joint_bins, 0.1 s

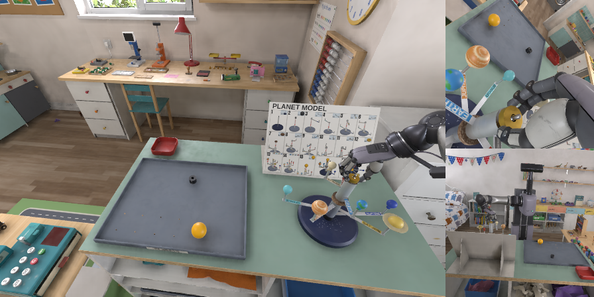R joints 118 83 72 75 -55 -89 -70, 436 -417 1029, -1 -1 -100, 44 90 -1, 22, tips 13 21 104, 21 56 105, 5 56 105, -8 34 54. Torso joints 760. Base. Head -8 41. Camera 135 -14 1441, 75 -10 -66, -14 -99 0

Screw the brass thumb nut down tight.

132 140 131 151 101 143 179 20 128 128 128 128 126 127 127 127 128 128 128 128 128 128 128 128 128 128
